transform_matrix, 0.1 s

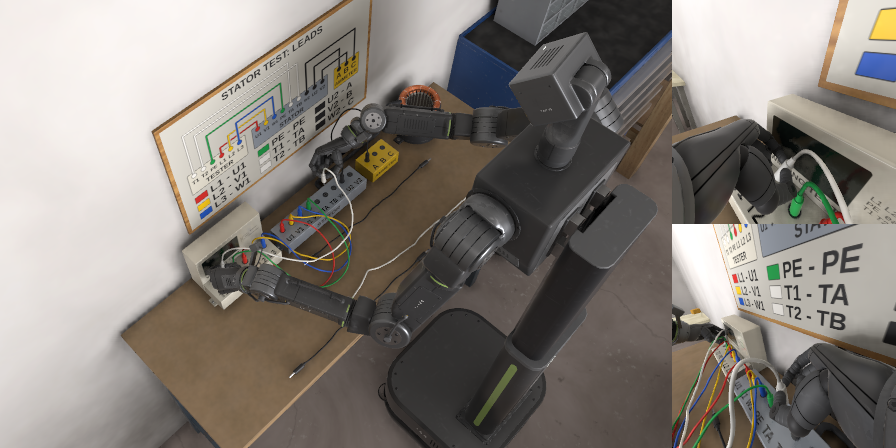R 541 125 991, -36 63 -69, 87 49 0, 2, tips 15 28 91, 15 48 92, 5 37 53, -8 36 47, -18 35 43. L 558 461 935, 63 -36 -69, -49 -87 1, 3, tips 13 -28 90, 15 -48 92, 6 -38 52, -9 -37 47, -19 -35 43. Base. Camera -181 824 2383, 37 -38 -85, -72 -70 1
right matrix: -0.342 0.870 -0.355 0.541 0.603 0.493 0.627 0.125 0.721 0.000 -0.693 0.991; gripper: 0.002; thumb: 0.015 0.028 0.091; index: 0.015 0.048 0.092; middle: 0.005 0.037 0.053; ring: -0.008 0.036 0.047; little: -0.018 0.035 0.043
left matrix: 0.607 -0.488 0.627 0.558 -0.333 -0.873 -0.357 0.461 0.722 0.008 -0.692 0.935; gripper: 0.003; thumb: 0.013 -0.028 0.090; index: 0.015 -0.048 0.092; middle: 0.006 -0.038 0.052; ring: -0.009 -0.037 0.047; little: -0.019 -0.035 0.043
base: 0.000 0.000 0.000

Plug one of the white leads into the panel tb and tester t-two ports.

right matrix: -0.342 0.870 -0.356 0.541 0.603 0.493 0.627 0.125 0.721 0.000 -0.693 0.991; gripper: 0.000; thumb: 0.018 0.052 0.072; index: 0.021 0.026 0.075
left matrix: 0.538 -0.488 0.687 0.555 -0.300 -0.873 -0.385 0.461 0.788 0.001 -0.616 0.937; gripper: 0.001; thumb: 0.014 -0.034 0.087; index: 0.016 -0.042 0.089; middle: 0.006 -0.038 0.053; ring: -0.009 -0.036 0.046
